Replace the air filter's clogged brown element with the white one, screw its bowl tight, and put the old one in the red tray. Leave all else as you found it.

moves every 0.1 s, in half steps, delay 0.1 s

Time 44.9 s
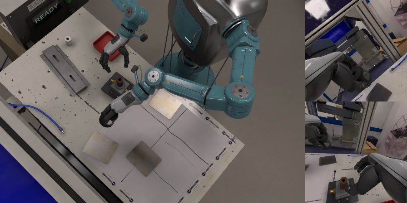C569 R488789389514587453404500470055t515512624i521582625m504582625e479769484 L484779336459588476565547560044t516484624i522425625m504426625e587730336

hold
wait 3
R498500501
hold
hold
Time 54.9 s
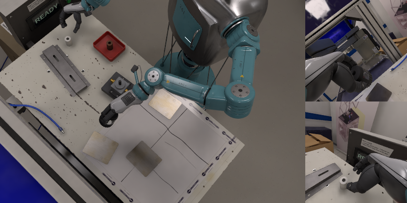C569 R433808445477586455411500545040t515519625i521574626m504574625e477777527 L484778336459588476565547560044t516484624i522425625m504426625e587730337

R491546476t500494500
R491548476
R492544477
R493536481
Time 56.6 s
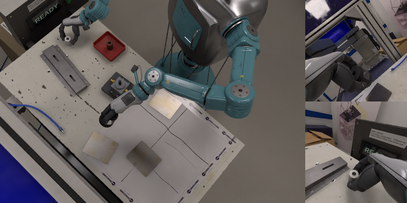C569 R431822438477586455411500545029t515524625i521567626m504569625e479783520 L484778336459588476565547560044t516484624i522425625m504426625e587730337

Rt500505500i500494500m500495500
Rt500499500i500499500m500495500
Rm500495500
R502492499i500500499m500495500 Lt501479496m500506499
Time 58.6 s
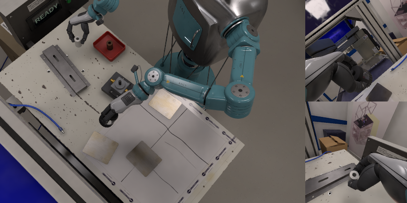C569 R447798423488586451403500523021t515526625i521563625m504562625e475774513 L484778336459588476565547560044t516484624i522425625m504426625e587730337

R577478425499466498500e499492451
R577478425500466500500e502492448
R575476426500466500500e505490445
R576476428500468500500e507488444
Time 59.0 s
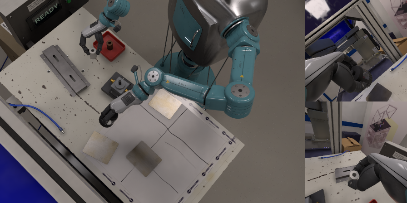C569 R464793407501586450400500497021t515526625i521563625m504562625e475772502 L484778336459588476565547560044t516484624i522425625m504426625e587730337

R576478428498468501500e509488443
R575482426497466499500e513490442
R572492429499468498500t502509498e515494443
R566504435500470500500
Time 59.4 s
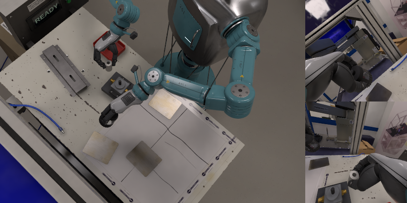C569 R481789391514586451404500473021t515526625i521563625m504562625e477770490 L484779336459588476565547560044t516484624i522425625m504426625e587730337

R549516452500478500500t502510497i499494498
R531520469500486500500t501509498
R514514486t501508498
hold
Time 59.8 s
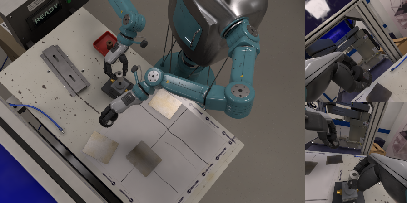C569 R490792382520587454408500460021t516526624i521563625m504562625e480771481 L484778336459588476565547560044t516484624i522425625m504426625e587730337

R500500500497500499500t500508498
Ri500494499
hold
R500500500501500502500
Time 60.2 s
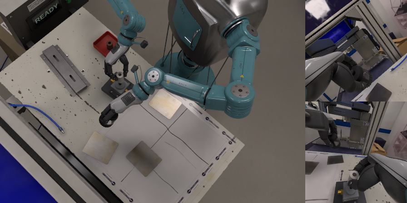C569 R491792382521586453408500460021t515526624i521563626m504562625e481771481 L484778336459588476565547560044t516484624i522425625m504426625e587730337

R500504500503500503500
R499506498508500504500
R499506498510500503500
R499508498508500505500
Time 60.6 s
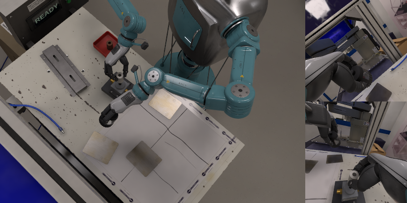C569 R490793382519588457409500460021t515526624i521563626m504562625e481771480 L484778336459588476565547560044t516484624i522425625m504426625e587730337

R499510498508500504500
R499510498505500502500
R499510498
R500510500
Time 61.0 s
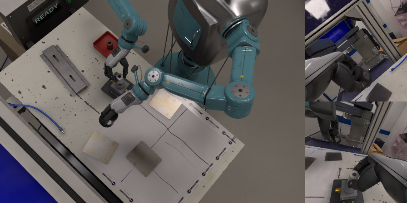C569 R490795381517590461409499460021t515526624i521563626m504562625e482770478 L484778336459588476565547560044t516484624i522425625m504426625e587730337

R500512500
R500512500
R500508500
hold
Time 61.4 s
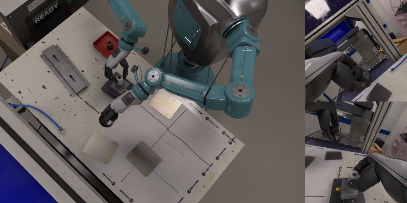C569 R490797381517590461409499460021t515526624i521563626m504562625e482771478 L484778336459588476565547560044t516484624i522425625m504426625e587730337

hold
R500510500
R500520500
R500526500
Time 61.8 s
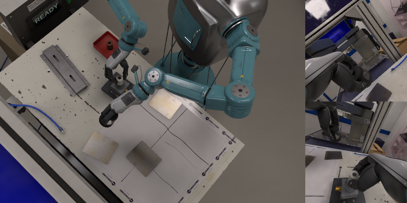C569 R490799381517590461409499460021t515526624i521563626m504562625e482772479 L484778336459588476565547560044t516484624i522425625m504426625e587730337

R500526500e501506504
R500516500
hold
hold
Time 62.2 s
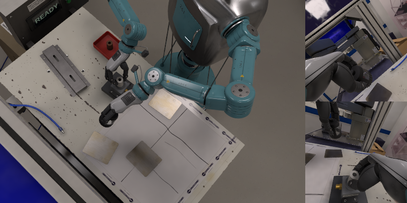C569 R490803381517590460409499460021t515526624i521563626m504562625e482773479 L484778336459588476564547560044t516484624i522425625m504426625e587730337

hold
Rt500507499m500498500
Rt500502500i500498500m500499500
Rt500499500i500501500m500501500
Rt500499500i500502500m500502500
Rt500498500i500502500m500503500
Rt500498500i500503500m500503500
Rt500495500i500507500m500507500
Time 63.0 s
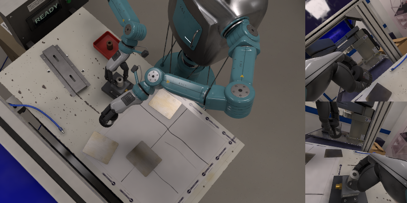C569 R490803381517590461409499460026t515524625i521565626m504564625e482774479 L484778336459588476565547560044t516484624i522425625m504426625e587730337

R498496501t500490500i500512500m500512500
R498476505t500486500i500515500m500516500
R494454513t500491500 L501500504500498500500
R485440529500502500500 L503500525507488495500
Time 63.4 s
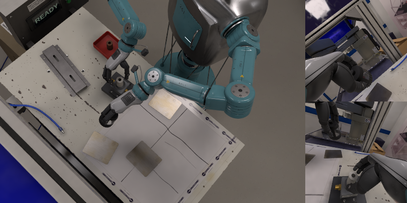C569 R490800382517590461409499460051t515513625i521579626m504578625e482773480 L484778336459588476564547561044t516484624i522425625m504426625e587730337

R472438546 L503500550517476489500
R459456568499504498500 L504500575526464484500e437462538
R448478585497506499500 L508500591531456480500e419462553
R443490593497506499500t500501500e474500599 L510500603530448476500e411466565
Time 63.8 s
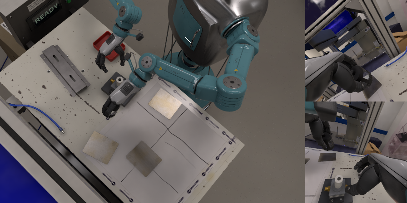C569 R483789394516590459407499462056t515511625i521582626m504582625e478768487 L486779348471594482554532578044t516484624i522425625m504426625e579726341

R443494593497506499500e482498602 L511502607529446475500t501479496m500507498e407474572
R443494593497506499500 L512502608525444476500e410484580
R444494591499506498500 L512504602520444478500e418496579
R446494586499504498500 L509512584515448482500e430508570
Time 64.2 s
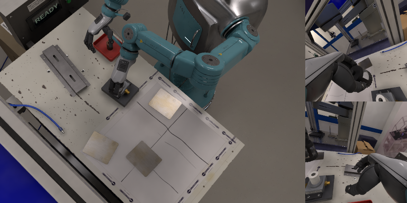C569 R469787416515589457406499467056t515512625i521582626m504582625e473768514 L490780373494600495516506599044t516484624i522425625m504426625e556721360

R450492578497504499500 L506522557512452487500e445518554
R461496563497504499500 L504528528506458493500e462522535
R472496544499504498500 L502530510502466499500e474520522
R487498522 L500520500500480500500
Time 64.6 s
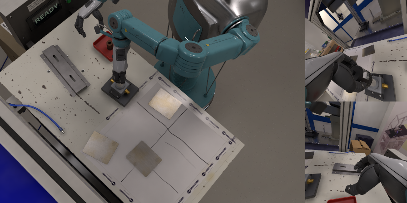C569 R461786429514588455405499469056t515512625i521582626m504582625e475768527 L491784381500600500488500599044t516484624i522425625m504426625e548724367

R496500508
hold
R500500500
L500504500
L500522500
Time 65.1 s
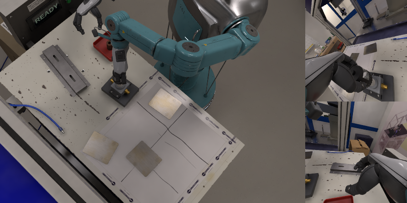C569 R460786431514588455405500470056t515512625i521582626m504582625e476767530 L491786381500600500482500598044t516484624i522425625m504426625e546725369

L500542500
L500552500
L500552500
L500540500
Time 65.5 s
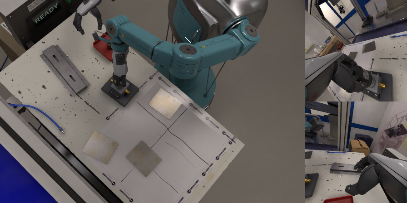C569 R460786431514588455405500470056t515512625i521582626m504582625e476767530 L491793381500600500482500598044t516484624i522425625m504426625e545729368

L500526500
L500518500
L500514500
L500508500
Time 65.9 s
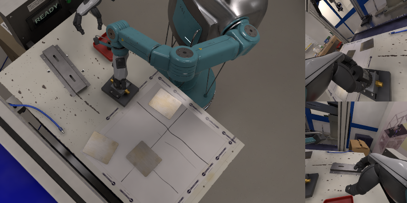C569 R460786431514588455405500470056t515512625i521582626m504582625e476767530 L491800381500600500482501598044t516484624i522425625m504426625e544733368

hold
hold
L498502501500514500500
L498502501500530500500
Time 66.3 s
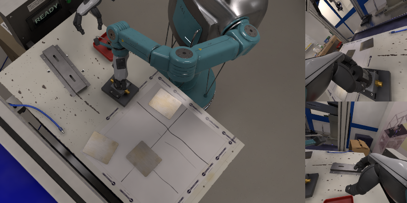C569 R460786431514588455405500470056t515512625i521582626m504582625e476767530 L491801381500600499483501599044t515484624i522425625m503426625e544733367

L498502501502546499500e520486478
L498502501502562499500
L498502501500584500500
L500502500500602500500e559484440
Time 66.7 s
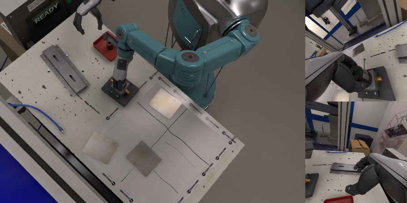C569 R460786431514588455405500470056t515512625i521582626m504582625e476767530 L491801381500600500522500598044t515484624i522425625m503426625e548731363

L500502500500610500500
L501504502502612499500e577502431
L501504502502612499500
L501502502502610499500e572516446
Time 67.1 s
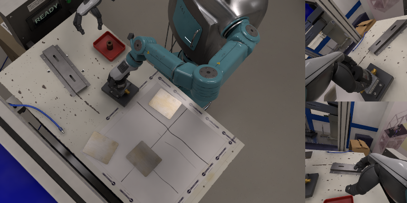C569 R460786431514588455405500470056t515512625i521582626m504582625e476767530 L491801381500600500585500552044t515484624i522425625m503426625e562729349

L503504501500596500500e557510462
L503504501500582500500e536500481
L502504499502576499500
L502504499502572499500
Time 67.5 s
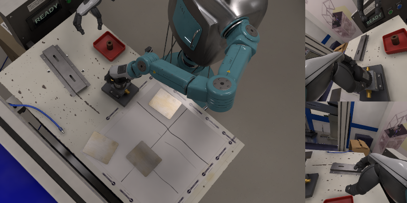C569 R460786431514588455405500470056t515512625i521582626m504582625e476767530 L491801381500600499599500487044t515484624i522425625m503426625e573731342

L502504499502570499500e503550484
L502504499499568498500
L501504497499576498500
L502504499501584497500
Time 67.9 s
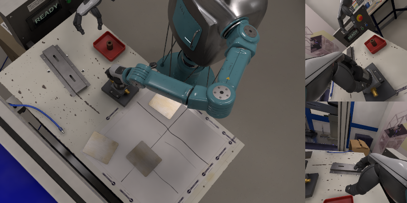C569 R460786431514588455405500470056t515512625i521582626m504582625e475768530 L491801381499600499580500439044t516484624i522425625m503426625e574739339

L502504499501592497500
L501504497501602497500
L501504497499608498500e416526556
L501504497499612498500
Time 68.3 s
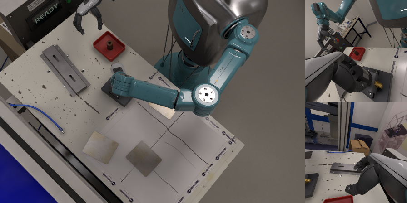C569 R460786431514588455405500470056t515512625i521582626m504582625e475768530 L491801381499600500521500402043t516483624i522424625m503426625e564750343

L501504497499604498500
L501504497499584498500
L501504497499558498500e450496556
L501504497499530498500
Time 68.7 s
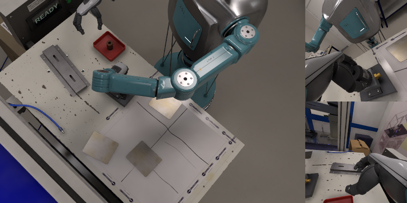C569 R460786431514588455405500470056t515512625i521582626m504582625e475767530 L491801381499600501455500411043t516483624i522424625m503426625e547752358

hold
hold
Lt500483497i499513497m501506498
L501504497497498499500t500493499i499506499m501503499
Lt500501500i500499500m500499500
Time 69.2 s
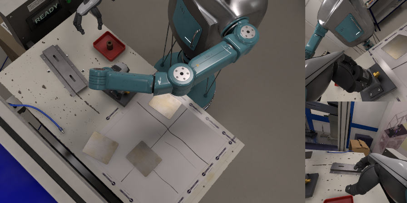C569 R460786431514588455405500470056t515512625i521582626m504582625e475767530 L491801381499600501448500414044t516483624i522424625m503426625e544752361

L501504497499496498500t500501500
L499502498499478498500t500502500i500498500m500498500
L500502500499454498500t500502500i500498500m500498500
L502502499500426500500t501504500i500496500m500495500
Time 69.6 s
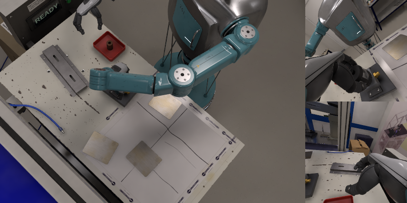C569 R460786431514588455405500470056t515512625i521582626m504582625e475767530 L491802381499600500454500411048t516485624i522422625m503423625e546752360

L502500499500406500500t500506500i500493500m500492500e581490424
L502498499502398499500t500504500i500495500m500494500
L503496501502396499500t499502500i499498500
L501498502503396501500e576468453
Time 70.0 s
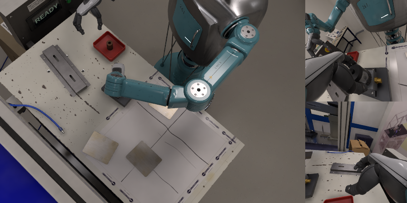C569 R460786431514588455405500470056t515512625i521582626m504582625e476767530 L491802381500600499515499401059t516490624i522416625m503416625e560750345

L501498502503400501500m501500500
L501498502503412501500e542440487
L501498502503424501500
L501498502501430502500
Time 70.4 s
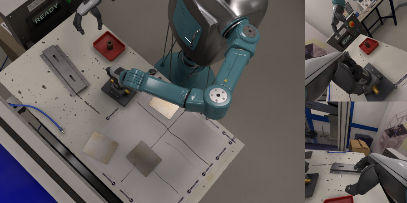C569 R460786431514588455405500470056t515512625i521582626m504582625e476767530 L491802381500600499576499435060t515491624i521416625m504416625e573741339

L501500502500430500500e504452511
L501500502502430499500e493476511
L498500501502430499500
L497498499500420500500
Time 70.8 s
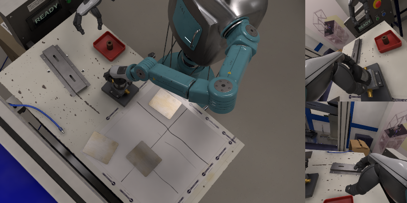C569 R460786431514588455405500470056t515512625i521582626m504582625e475767530 L491802382500600500598500481060t515491624i521416625m504416625e574732341

L497498499498408501500
L496498501498400501500
L498500501500396500500e432486553
L498500501500394500500
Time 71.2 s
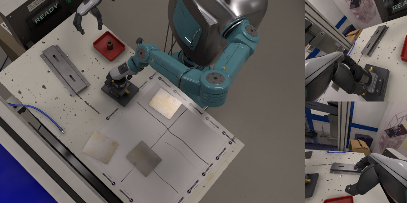C569 R460786431514588455405500470056t515512625i521582626m504582625e475767530 L491802381500600500590500544060t515491624i521416625m504416625e566730346

L499500498500394500500e428498567
L500502500499396498500
L500500500499396498500
L503502501499412498500e453516553
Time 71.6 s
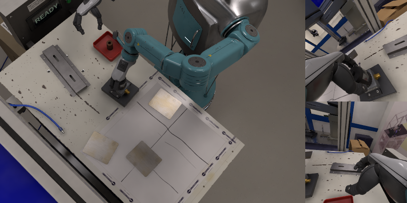C569 R460786431514588455405500470056t515512625i521582626m504582625e476767530 L490801381500600500534500594060t515491624i521416625m504416625e551729359

L501500502499434498500
L501500502499460498500
hold
L500502500500498500500
